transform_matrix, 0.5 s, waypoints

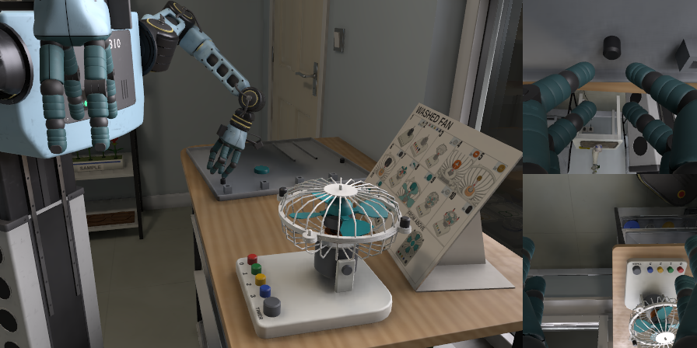R 342 -290 371, 0 0 -100, -57 82 0, 112, tips 19 -66 131, 19 66 131, -19 66 131, -19 -66 131. L 125 434 50, -36 -30 -88, 65 -76 0, 23, tips 18 20 131, 19 -19 131, -19 -20 131, -19 19 131. Base. Camera 677 -653 483, -34 88 -34, 93 36 1
right matrix: -0.821 -0.571 -0.003 0.342 -0.571 0.821 0.002 -0.290 0.001 0.003 -1.000 0.371; gripper: 0.112; thumb: 0.019 -0.066 0.131; index: 0.019 0.066 0.131; middle: -0.019 0.066 0.131; ring: -0.019 -0.066 0.131
left matrix: 0.672 0.649 -0.357 0.125 0.573 -0.761 -0.304 0.434 -0.469 0.000 -0.883 0.050; gripper: 0.023; thumb: 0.018 0.020 0.131; index: 0.019 -0.019 0.131; middle: -0.019 -0.020 0.131; ring: -0.019 0.019 0.131
base: 0.000 0.000 0.000

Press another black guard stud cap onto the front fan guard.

right matrix: -0.821 -0.571 -0.003 0.343 -0.571 0.821 0.004 -0.290 0.000 0.005 -1.000 0.371
left matrix: 0.672 0.649 -0.357 0.128 0.573 -0.761 -0.305 0.434 -0.469 0.001 -0.883 0.030
